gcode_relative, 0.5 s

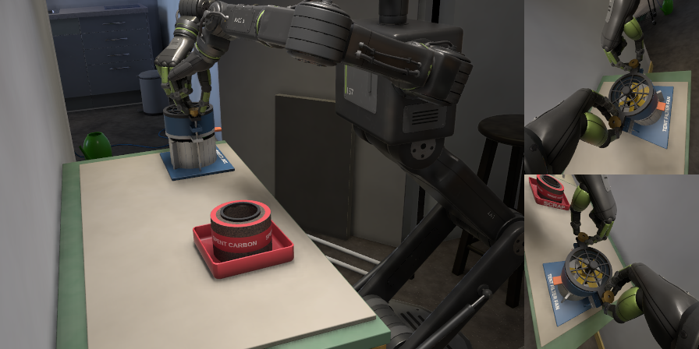R 480 -232 170, -1 1 -100, 76 65 0, 18, tips 14 28 124, 24 62 125, 6 62 125, -10 43 56, -22 42 51. L 476 -72 171, 0 -1 -100, -71 70 0, 18, tips 15 -29 124, 24 -62 125, 6 -62 125, -10 -43 56, -22 -42 51. Base. Camera 672 1103 486, -26 -89 -38, -95 30 -4

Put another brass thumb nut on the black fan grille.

T1 G91 G1 X-0.3 Y-0.1 Z0.6 A-0.6 B0.1 C-39.5 S3.0
T1 M100 (thumb) 0.5 1.0 0.5
T2 G91 G1 X0.7 Y0.1 Z-0.2 A0.4 B-0.2 C-39.2 S2.7
T2 M100 (thumb) 0.3 -1.7 -0.4
T2 M100 (index) 0.6 0.3 -0.3
